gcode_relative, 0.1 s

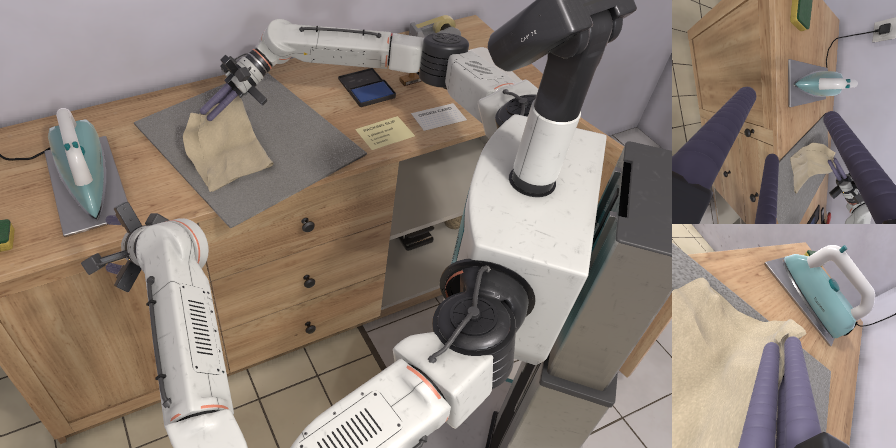R 795 -284 905, 46 76 -45, 24 38 89, 9. L 700 182 978, 72 -34 -61, 55 -26 79, 81. Camera 101 748 1855, 22 -63 -74, -94 -35 2

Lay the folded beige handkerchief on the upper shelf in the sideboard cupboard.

T1 G91 G1 X-4.3 Y2.0 Z5.8 A0.0 B0.0 C0.0 S6.3
